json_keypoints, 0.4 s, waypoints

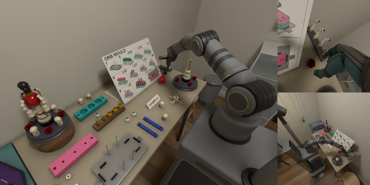R 556 -379 858, 0 0 -100, 50 -86 0, 29, tips 13 11 104, 13 68 105, 5 37 62. Base. Camera 113 489 1400, 50 -59 -64, -76 -65 0
{"arm": {"points": [556.4, -378.9, 977.9, 543.9, -357.7, 857.9, 568.6, -400.2, 857.9], "thumb": [12.6, 10.6, 104.4], "index": [12.7, 67.8, 105.5], "middle": [5.2, 36.8, 62.0]}, "base": [0.0, 0.0, 0.000]}

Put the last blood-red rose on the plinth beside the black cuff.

{"arm": {"points": [567.3, -373.2, 932.2, 554.9, -352.0, 812.1, 579.7, -394.7, 812.2], "thumb": [12.1, 10.1, 104.4], "index": [13.0, 68.0, 105.5], "middle": [5.4, 36.5, 62.2]}, "base": [0.1, 0.0, 0.000]}
